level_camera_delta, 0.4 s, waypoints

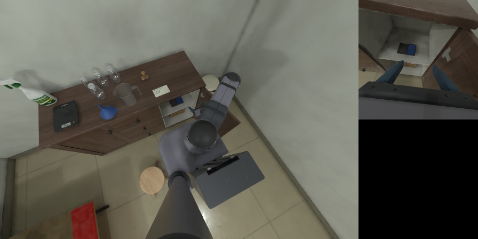R 144 952 513, -27 71 65, 91 -2 40, 100. Camera 1611, 0 93 37, 100 0 0

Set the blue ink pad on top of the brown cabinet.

R500606500500500500500
